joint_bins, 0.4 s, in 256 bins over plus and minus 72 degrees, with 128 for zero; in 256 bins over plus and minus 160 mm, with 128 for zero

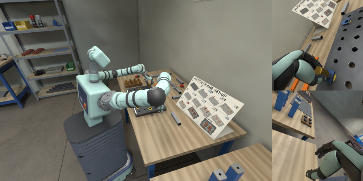R joints 128 91 -114 116 -128 152 -55, 361 -380 169, 0 0 -100, -82 -58 0, 45, tips 12 10 104, 18 68 105, 3 68 106. L joints 71 36 -40 79 91 -82 19, 626 69 56, 0 -1 -100, -64 77 -1, 17, tips 13 -23 104, 18 -53 105, 3 -52 105. Torso joints 195. Base. Camera -138 -854 762, 45 71 -54, 82 -57 -5

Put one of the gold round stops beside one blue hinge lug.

128 128 128 128 128 128 128 145 128 128 128 128 128 128 128 128 128 127 127 127 128 126 129 128 9 128 128 128 128 128 128 128 128 128 128 128 128 128
